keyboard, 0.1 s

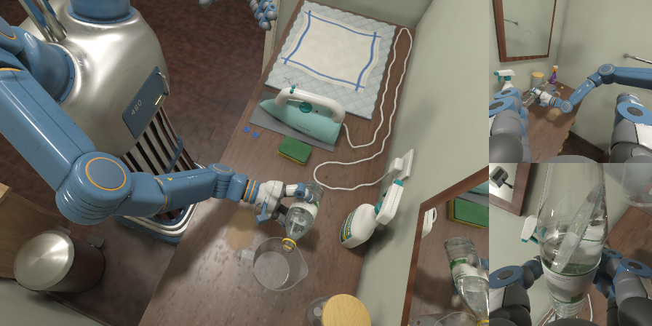R 156 727 221, 95 8 -30, -19 91 -36, 53, tips 0 -40 115, 15 36 118, -15 36 117. L -4 441 571, -1 7 -100, -95 -31 -1, 115, tips 0 72 116, 15 -71 117, -15 -71 117. Camera 880, 2 90 43, 100 -2 0

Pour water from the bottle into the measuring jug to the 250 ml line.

R> d1 r2 i2 l1 x15
